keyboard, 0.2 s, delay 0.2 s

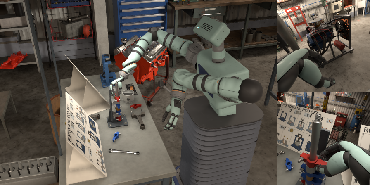R -148 897 1408, 8 83 -56, -98 -5 -21, 11, tips 13 28 104, 21 51 105, 6 51 104. L 99 738 931, -47 88 -9, -21 -1 98, 38, tips 13 -14 105, 20 -65 105, 5 -64 106. Base. Camera 1074, -1 53 85, 100 2 0

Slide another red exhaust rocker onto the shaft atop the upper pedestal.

R> z6 thumb 0 -3 0 index 0 2 0 middle 0 3 0
